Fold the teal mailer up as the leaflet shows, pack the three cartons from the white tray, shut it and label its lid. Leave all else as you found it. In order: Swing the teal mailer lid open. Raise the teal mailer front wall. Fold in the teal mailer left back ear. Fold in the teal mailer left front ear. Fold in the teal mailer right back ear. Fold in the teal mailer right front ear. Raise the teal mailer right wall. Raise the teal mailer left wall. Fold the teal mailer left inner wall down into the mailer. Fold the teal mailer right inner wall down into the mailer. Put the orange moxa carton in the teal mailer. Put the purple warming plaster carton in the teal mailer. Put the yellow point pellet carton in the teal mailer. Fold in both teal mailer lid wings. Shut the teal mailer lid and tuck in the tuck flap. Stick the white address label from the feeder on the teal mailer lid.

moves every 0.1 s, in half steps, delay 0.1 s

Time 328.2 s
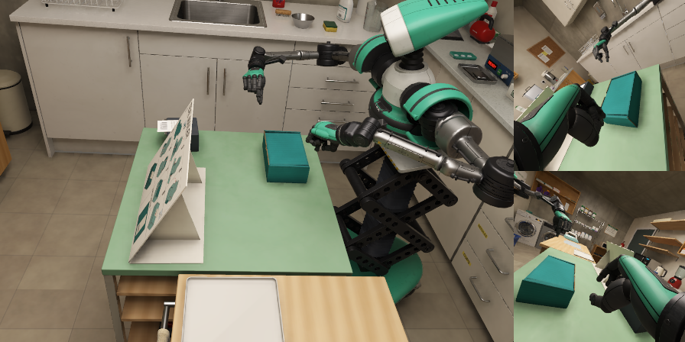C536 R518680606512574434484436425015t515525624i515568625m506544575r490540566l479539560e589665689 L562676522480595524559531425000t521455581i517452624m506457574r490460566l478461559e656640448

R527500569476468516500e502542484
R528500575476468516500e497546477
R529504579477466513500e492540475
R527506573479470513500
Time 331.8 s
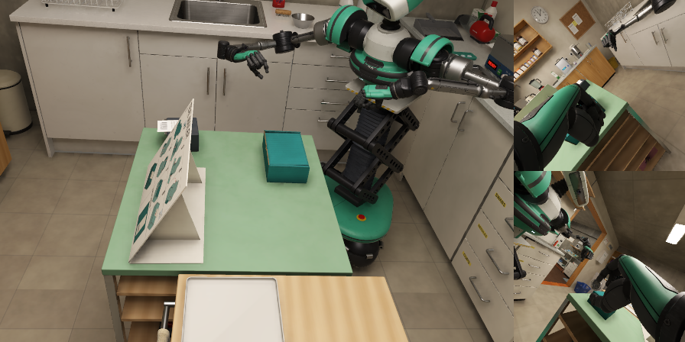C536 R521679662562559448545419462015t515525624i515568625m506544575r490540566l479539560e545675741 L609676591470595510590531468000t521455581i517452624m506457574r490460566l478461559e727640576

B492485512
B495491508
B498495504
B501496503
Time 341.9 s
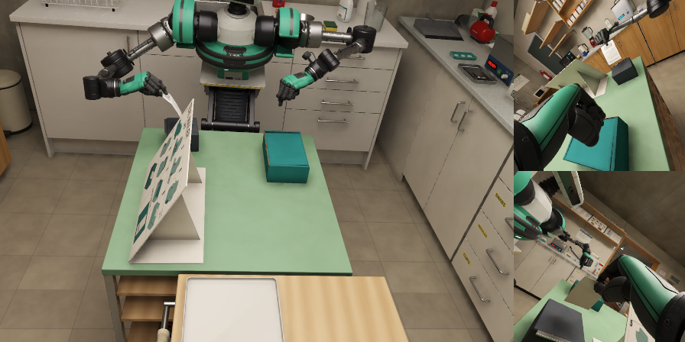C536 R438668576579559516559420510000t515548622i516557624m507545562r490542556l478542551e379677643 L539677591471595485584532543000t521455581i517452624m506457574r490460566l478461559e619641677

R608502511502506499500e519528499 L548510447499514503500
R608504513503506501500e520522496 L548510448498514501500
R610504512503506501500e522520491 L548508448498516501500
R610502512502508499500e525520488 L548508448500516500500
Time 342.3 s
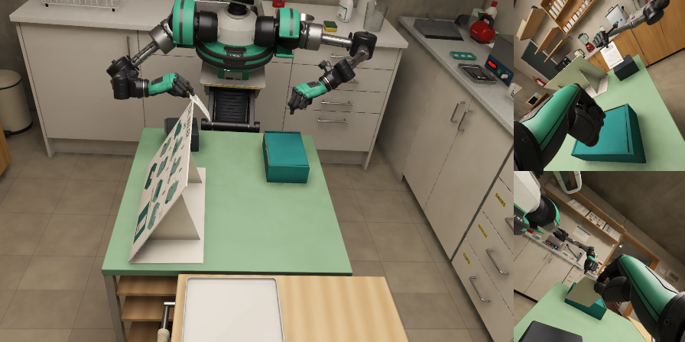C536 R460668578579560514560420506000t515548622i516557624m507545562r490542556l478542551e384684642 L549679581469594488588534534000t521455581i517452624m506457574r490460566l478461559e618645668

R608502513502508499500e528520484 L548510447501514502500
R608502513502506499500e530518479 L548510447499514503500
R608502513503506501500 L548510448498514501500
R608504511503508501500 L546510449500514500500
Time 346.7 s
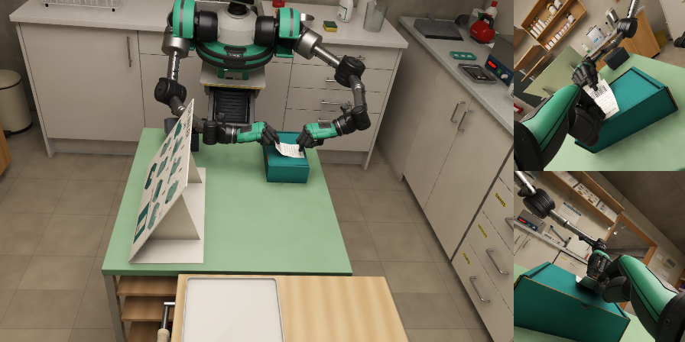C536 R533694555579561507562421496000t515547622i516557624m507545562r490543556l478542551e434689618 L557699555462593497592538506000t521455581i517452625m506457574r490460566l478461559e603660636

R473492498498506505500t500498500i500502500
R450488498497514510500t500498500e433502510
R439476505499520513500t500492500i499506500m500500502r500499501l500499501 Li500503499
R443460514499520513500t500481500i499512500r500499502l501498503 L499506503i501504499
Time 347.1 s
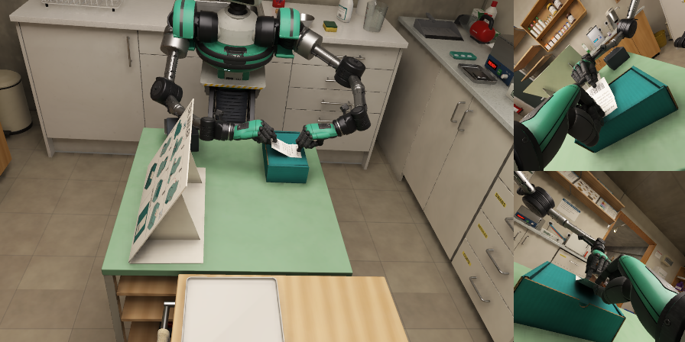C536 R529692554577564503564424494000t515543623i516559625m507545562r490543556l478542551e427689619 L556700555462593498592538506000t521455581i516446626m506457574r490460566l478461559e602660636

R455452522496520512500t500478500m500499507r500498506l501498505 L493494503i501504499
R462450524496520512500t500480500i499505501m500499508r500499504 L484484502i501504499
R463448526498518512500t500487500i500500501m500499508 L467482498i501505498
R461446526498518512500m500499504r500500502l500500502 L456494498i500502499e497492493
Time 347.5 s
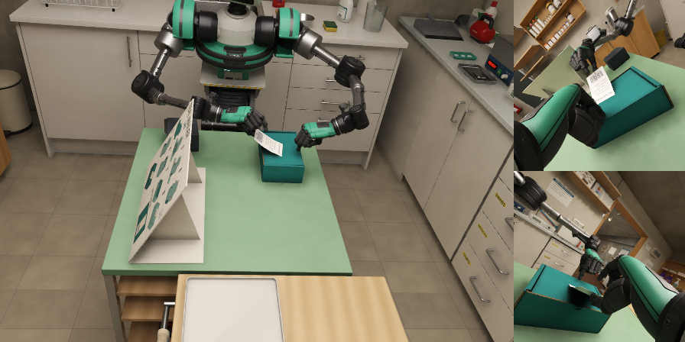C536 R518683557570571491569430485020t515522623i515570625m507544569r490541561l479539555e410686621 L555698555463593498593537506000t521455581i517451625m506457574r490460566l478461559e603659636

R461448526498518512500m500500502 L467514498e495500493
R464450523497518510500t500501501m500500501r500500502l500500502 L489526500i499498501
R478470515499510507500t501503501r500500502 L500522500
R494488507t501505501r500500502l501500502 L500508500i500502500
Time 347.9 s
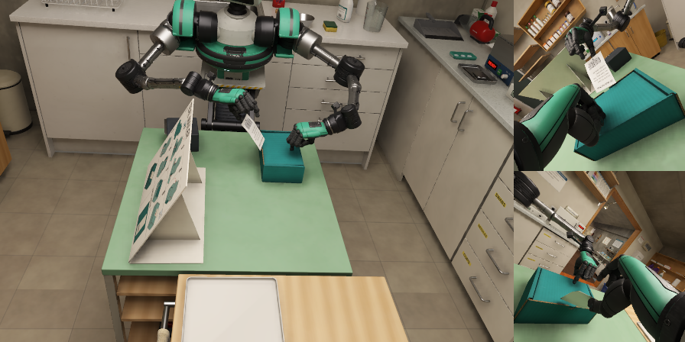C536 R511674561563575482572434478026t515515623i515569626m507543573r490541563l478539557e397677622 L549699555463593498593537506000t521455581i517453624m506457574r490460566l478461559e602660635

Rt500505501r500500502 L491496499i500499500
Rt500505501 L482484498i500499500
Rt500505500r500499501 L465482499i500499500
Rt500504500 L457492500i500502500
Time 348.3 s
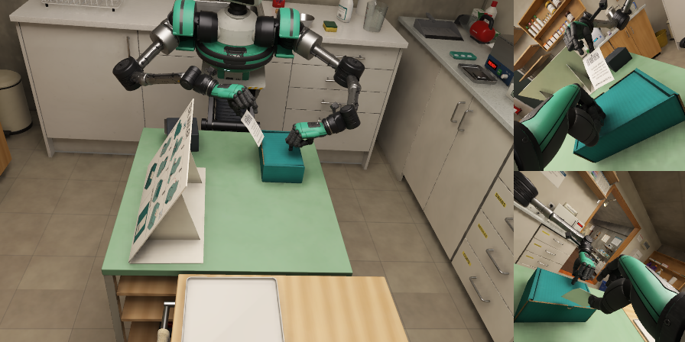C536 R509671562561577480573436476020t515521625i515569626m507543574r490541565l479539559e395675622 L547698554463593498593537506000t521455581i517452624m506457574r490460566l478461559e602659635

L466514501i500503499
Rt499502500 L487530499i500502500
L500526500i500499501
Rt499501499 L502508499i500501500
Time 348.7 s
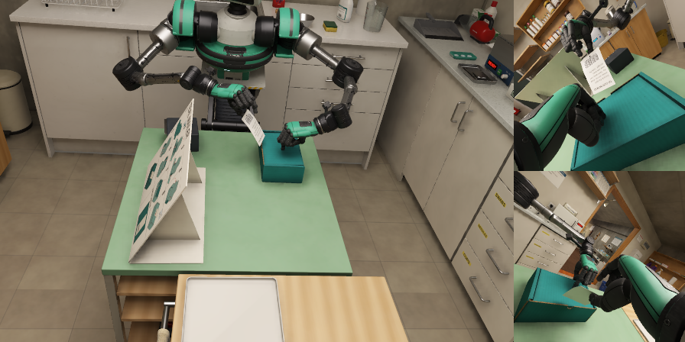C536 R509671562561577480573436476016t515525625i515569626m507543574r490540566l479539559e395675622 L541700554463593498593537506000t521455581i518454624m506457574r490460566l478461559e600661633

L496494500i500498501
L485482500
Rt500499500 L469480497
L459492499e491494488
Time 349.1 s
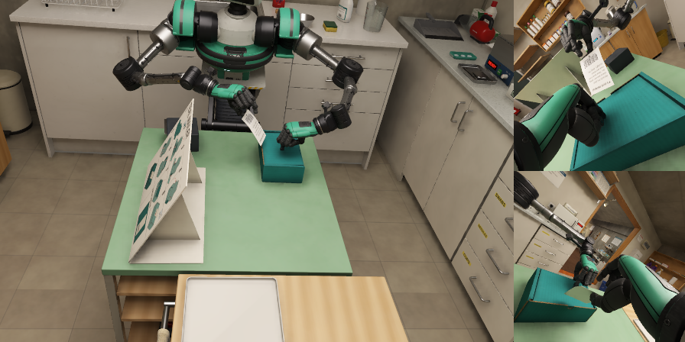C536 R509671562561577480573436476015t515526624i515569626m507543574r490540566l479539559e395675622 L540698554463593498593537506000t521456581i518453624m506457574r490460566l478461559e600661633

Rt500498500 L468516500e492500490
L487530501
L500528500
L504504500
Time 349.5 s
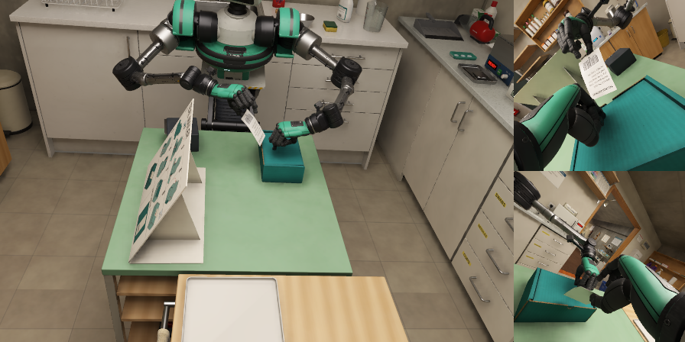C536 R509671563561576480573436476017t515525624i515569626m507543574r490540566l479539559e395675622 L534699554463593498593537506000t521456581i518453624m506457574r490460566l478461559e599661632

L517470506500500496500
L533432513501500493500
Rt501500501 L556414523501500491500
L576426534501500491500
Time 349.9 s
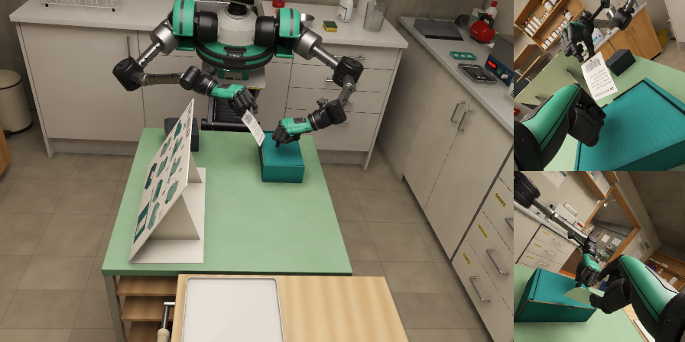C536 R509671562561577480573436476017t514524624i515569626m507543574r490540566l479539559e395675622 L537694555465594498593535506000t521456581i518452625m506457574r490460566l478461559e601658633

L586434539499500492500e539462543
Re496494500 L588436538501500493500
L588436538501502493500
L581442537501502493500
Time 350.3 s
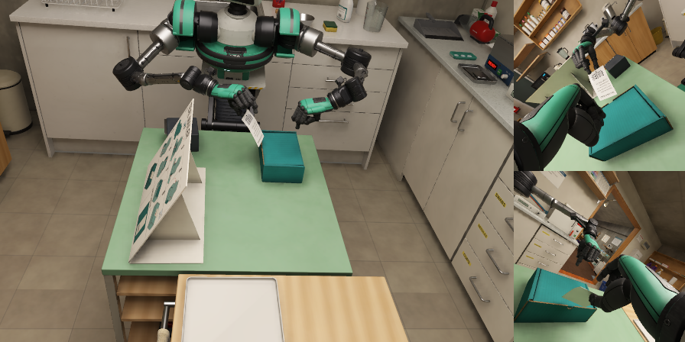C536 R509671563561577480573436476017t515524625i515569626m507543574r490540566l479539559e395675622 L554679562470595497595530506000t521456581i518452625m506457574r490460566l478461559e608651641

L553462524501500493500
Rt500501499
L503500501
hold
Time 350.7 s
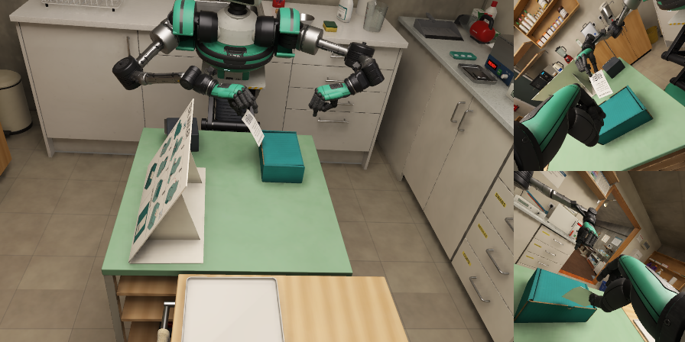C536 R509671563561577480573436476017t515524625i515569626m507543574r490540566l479539559e395675622 L565671567474597498596526506000t521456581i518452625m506457574r490460566l478461559e611647646

hold
hold
R528498489502490499500 L501512491500500511500
R558496477501480497500t500499500 L502524482499500520500
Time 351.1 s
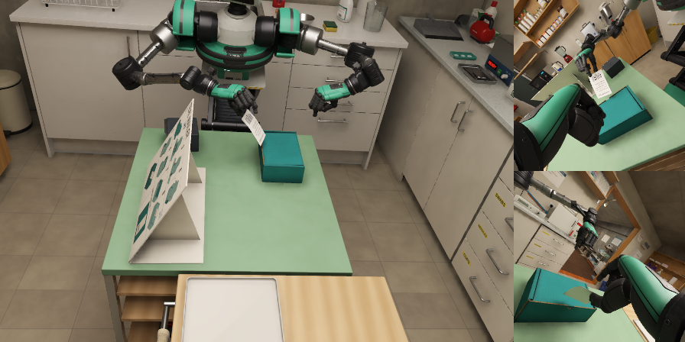C536 R509671562561577480573436476016t515525624i515569626m507543574r490540566l479539559e395675622 L565671567475597498596526506000t521456581i518452625m506457574r490460566l478461559e611647646

R574494470501474497500 L505534474499500524500
R574494470501474497500 L506532476499500524500
R572492471501474497500 L503530480498500522500
R572494476499474496500 L499530481498500522500
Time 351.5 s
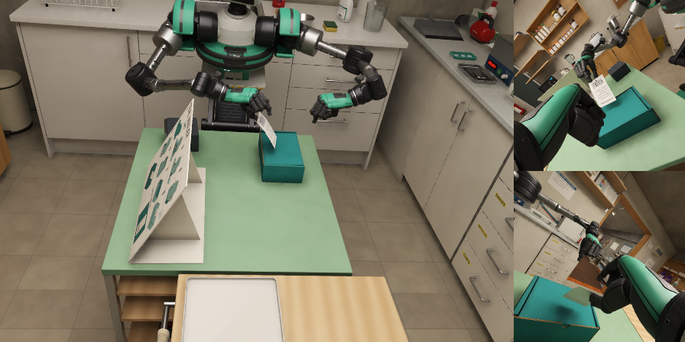C536 R520670558564576489575435486017t515524624i515569626m507543574r490540566l479539559e411676614 L565675564462593498592538506000t521456581i518452625m506457574r490460566l478461559e609651644

R569508483499482498500 L500530478499498524500
R564526492499490498500 L502530478499498524500
R540538497t500500501 L502530478496500523500
R515538500t499500501 L501530480497500520500
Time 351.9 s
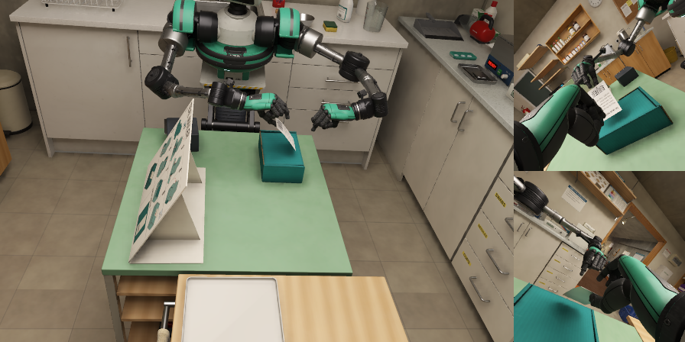C536 R537671555566575501575434498017t515524624i515569626m507543574r490540566l479539559e429675609 L565681559445584497583555506000t521456581i518452625m506457574r490460566l478461559e606656640

R494536500499500498500e495514509 L495522487499500513500e481526484
R487536499500500496500 L491512495e489520494
R480534499501500493500t500501500 L491508499e496514500
R478532500501500491500 L492508501e498510501
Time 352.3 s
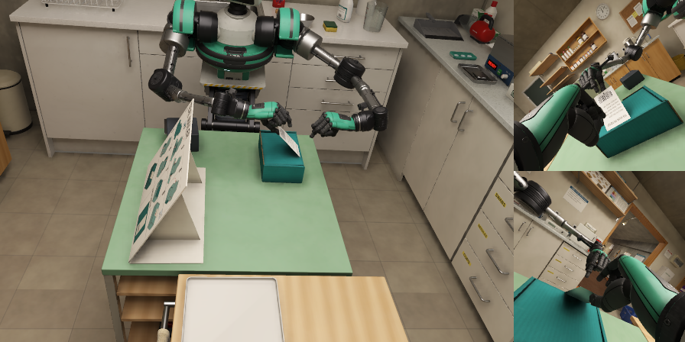C536 R538678554567574501574433499017t514524625i515569626m507543574r490540566l479539559e430678610 L564685556437578496577563505000t521456581i518452625m506457574r490460566l478461559e603661637

R477530501501500491500 L492508501
R478532500501502491500 L490506502
R480536499500500489500t500500499 L489506500
R482536498500500489500 L491508499
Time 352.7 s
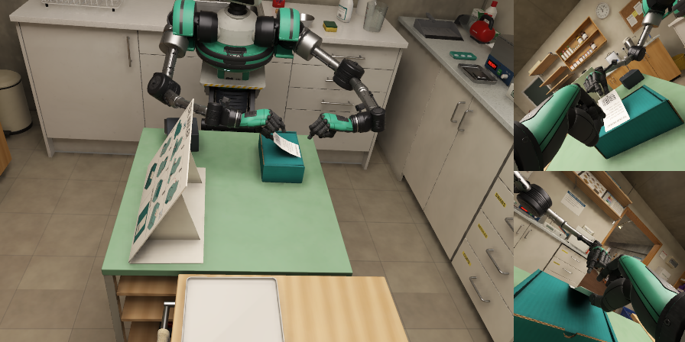C536 R533684554572569501569428498017t515525625i515569626m507543574r490540566l479539559e428684614 L562687556437578496578563506000t521456581i518452625m506457574r490460566l478461559e602663637

R487536499502500488500 L491508499
R489534500502500488500 L491508499
R494522502 L491508499
R498510501 L492508501
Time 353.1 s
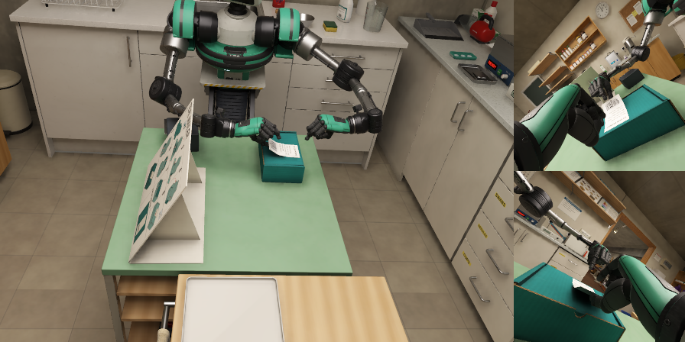C536 R531691554577563502563423497017t515525624i515569626m507543574r490540566l479539559e429689618 L561688555437578496578563506000t521456581i518452625m506457574r490460566l478461559e602664637

Rt501500500 L490508502
R500502500500500500500 L492506501
L491506499
L491506499
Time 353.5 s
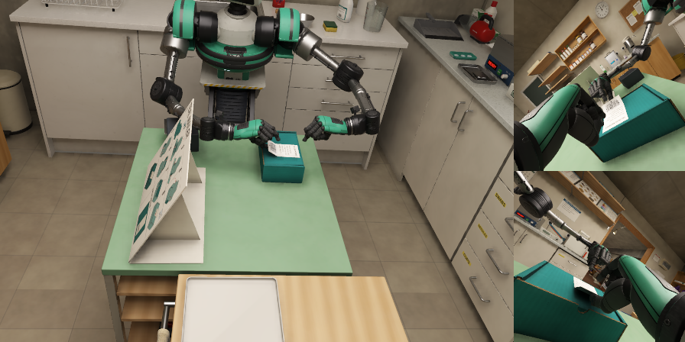C536 R530692554578562502562422497017t515525624i515569626m507543574r490540566l479539559e430690618 L559689556437578496578563506000t521456581i518452625m506457574r490460566l478461559e602664637

L489508500
L491508499
Rt501499501 L491508499
L492508501
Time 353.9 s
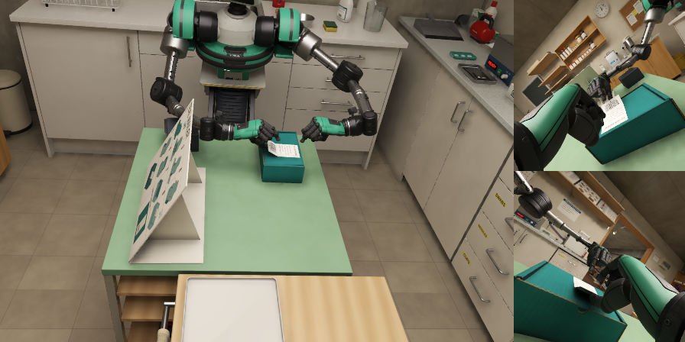C536 R530692554578562502562422497017t515525624i515569626m507543574r490540566l479539559e430690618 L557691555437578496578563505000t521456581i518452625m506457574r490460566l478461559e601665637

L490508502
L492506501
L491506499
L491506499
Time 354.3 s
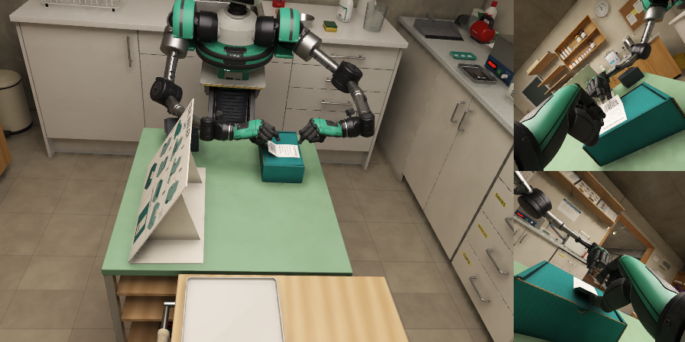C536 R530692554578562502562422497018t515524625i515569626m507543574r490540566l479539559e430690618 L555692555437578496578563506000t521456581i518452625m506457574r490460566l478461559e601666637

Rt501501500 L489508500
L491508499
Rt500501499 L492508501
L492508501
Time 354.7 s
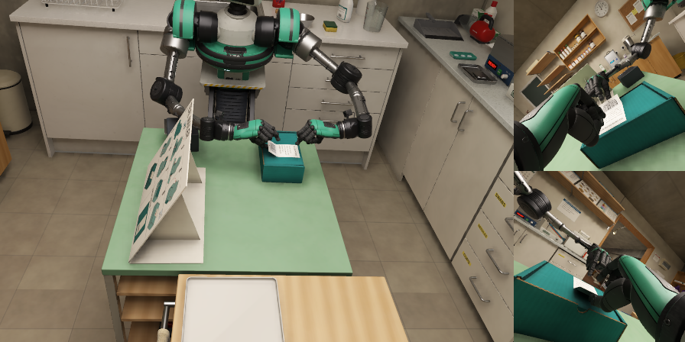C536 R530692554578562502562422497017t515524625i515569626m507543574r490540566l479539559e430690618 L553693555437578496578563505000t521456581i518452625m506457574r490460566l478461559e601667637

L494518500
L497528499
L500534500
L500530500
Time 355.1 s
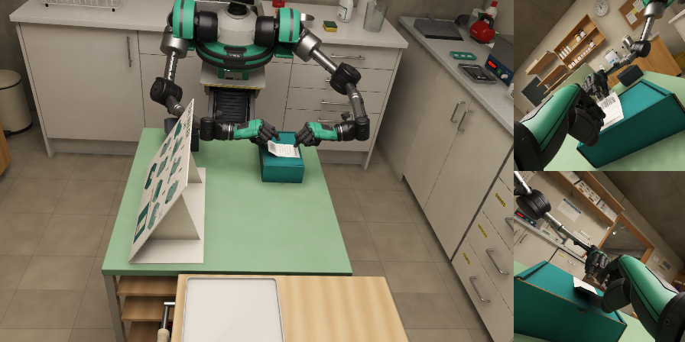C536 R530692554578562502562422497017t515525624i515569626m507543574r490540566l479539559e430690618 L552696555437578496578563506000t521456581i518452625m506457574r490460566l478461559e600668636

L500520500
L496508501
L478492500
L461484498e503494501
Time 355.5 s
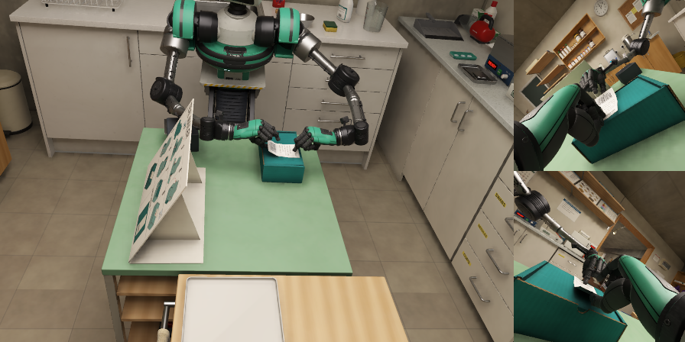C536 R530692554578562502562422497017t515525624i515569626m507543574r490540566l479539559e430690618 L552700555437578495577563505000t521456581i518452625m506457574r490460566l478461559e599669636

L465498499i499500500e499496498
Rt500499501 L485518500
L498520501
L497508499
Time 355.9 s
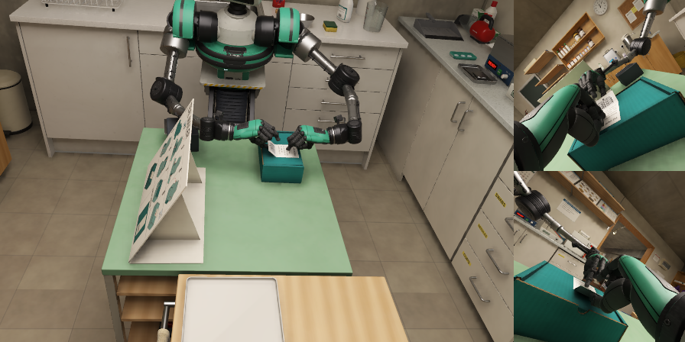C536 R530692554578562502562422497017t515524624i515569626m507543574r490540566l479539559e430689619 L546700555438578496578563506000t521456581i517452625m506457574r490460566l478461559e599669636

L480492499i500501500
L462482498
L467498498
L485522500
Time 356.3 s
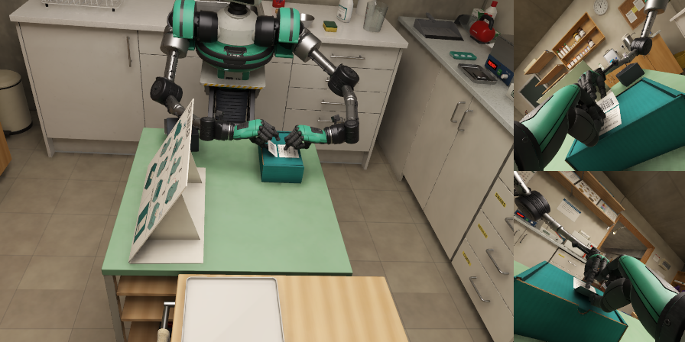C536 R530692554578562502562422497017t515524625i515569626m507543574r490540566l479539559e430689619 L543699554438578496578563506000t521455581i517453624m506457574r490460566l478461559e598669636

R501500502 L498526501
Rt500500499
Rt500501499
hold
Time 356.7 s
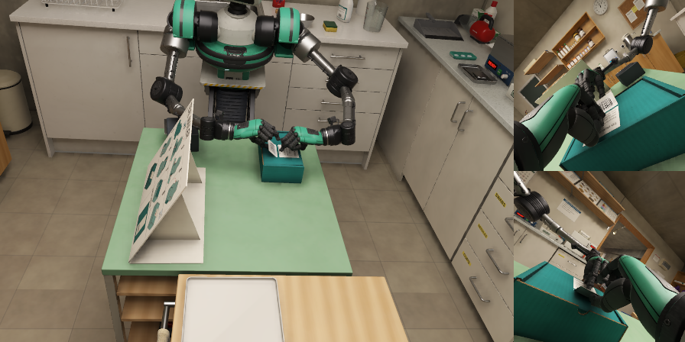C536 R530692554578562502562422497018t514524625i515569626m507543574r490540566l479539559e430689619 L541701554437578495577563505000t521455581i517451625m506457574r490460566l478461559e597671635

Rt501501500
Li500503499
hold
hold
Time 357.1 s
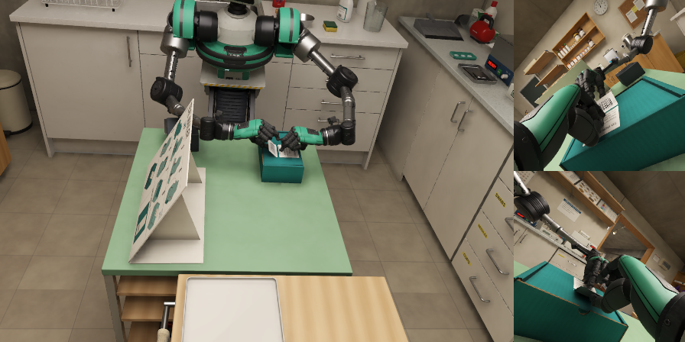C536 R530692554578562502562422497017t514524624i515569626m507543574r490540566l479539559e430690619 L541701554437578495577563505000t521455581i517451625m506457574r490460566l478461559e597671635

Li501503499
R497502499t502501500
Li501504499
hold
R499500498t501500500
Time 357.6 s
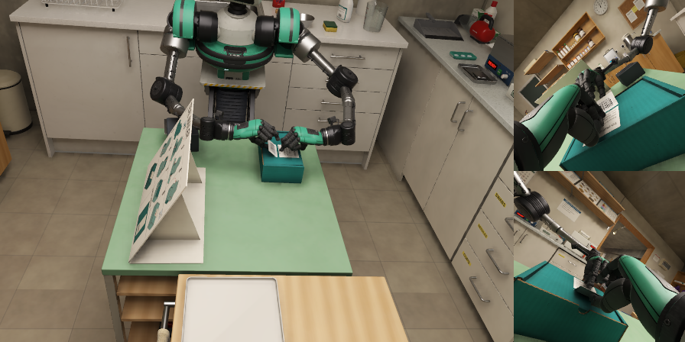C536 R530692554578562502562422497017t515524624i515569626m507543574r490540566l479539559e430690619 L541700554437578495577563505000t521455581i517451625m506457574r490460566l478461559e597671635

Rt499500500
L500512500
L500514500i500503499
R497502499 L501516502
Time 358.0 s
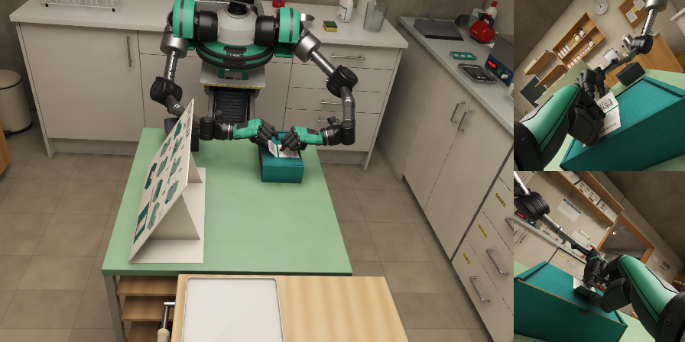C536 R530692554578562502562422497017t515525624i515569626m507543574r490540566l479539559e430689619 L541700554437578495577563505000t521455581i518452625m506457574r490460566l478461559e597671635

R493502499
R488502498
R487502499 Li500505498
R487502499
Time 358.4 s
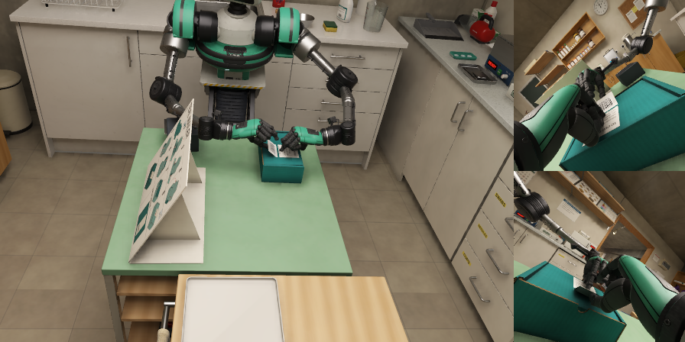C536 R529692554578562502562422497017t515525624i515569626m507543574r490540566l479539559e429690619 L541701554437577495577563505000t521455581i517451625m506457574r490460566l478461559e597671635

R486504497 Li501506498
R486504497
R486502497
R490502497
